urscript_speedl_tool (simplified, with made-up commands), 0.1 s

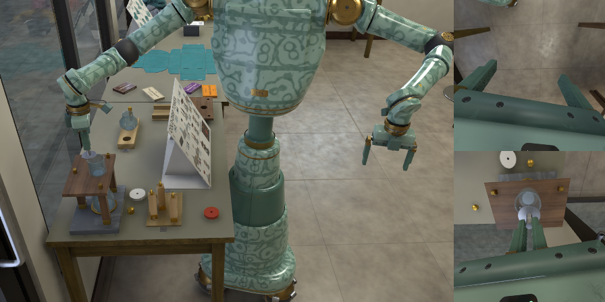R -421 761 1094, 1 100 0, 26 0 -97, 11. L 504 760 1027, 0 100 0, 98 0 -20, 110. Base. Camera 1051, 2 58 82, 100 -3 0

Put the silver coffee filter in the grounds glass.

right: speedl(in_tool([0.000, 0.000, 0.000, 0.00, 0.00, 0.00]), a=5)
right: rq_move(254)
left: speedl(in_tool([0.000, 0.000, 0.000, 0.00, 0.00, 0.00]), a=5)
left: rq_move(0)
set_base([0.000, 0.000, 0.00])
